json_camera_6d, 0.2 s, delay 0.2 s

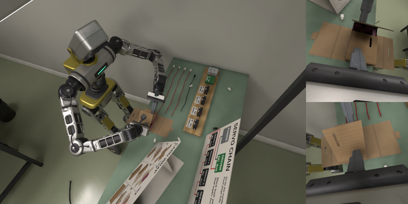R -44 137 1059, 33 -10 94, 91 30 -29, 0. L 0 61 1119, -24 95 19, -91 -29 28, 0. Base. Camera 1015, -7 -56 -83
{"right": {"position": [-0.044, 0.137, 1.059], "rotation": [0.257, -0.948, -0.187, 0.909, 0.303, -0.287], "gripper": 0.000}, "left": {"position": [0.000, 0.061, 1.119], "rotation": [-0.322, 0.102, -0.941, -0.914, -0.291, 0.281], "gripper": 0.000}, "base": [0.000, 0.000, 0.000]}

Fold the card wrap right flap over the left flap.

{"right": {"position": [-0.033, 0.124, 1.076], "rotation": [0.257, -0.948, -0.189, 0.909, 0.304, -0.284], "gripper": 0.000}, "left": {"position": [0.001, 0.064, 1.126], "rotation": [-0.322, 0.120, -0.939, -0.915, -0.295, 0.276], "gripper": 0.000}, "base": [0.000, 0.000, 0.000]}
